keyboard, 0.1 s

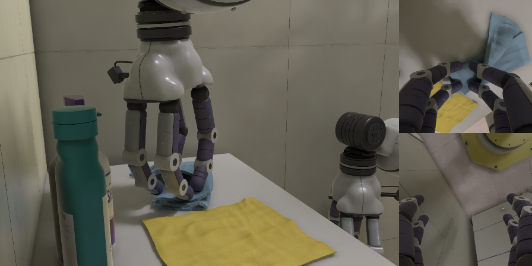R 377 548 928, 0 100 0, -16 0 -99, 202, tips 29 -117 235, 29 116 235, -29 116 235, -29 -116 235. L -44 229 648, 4 100 8, 47 -9 88, 14, tips 29 20 235, 29 -20 234, -29 -20 234, -29 19 234. Camera 1063, 0 22 98, 100 2 0

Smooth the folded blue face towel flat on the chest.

L> d2 w4 z21 thumb 0 3 0 index 0 -2 0 middle 0 -3 0 ring 0 3 0
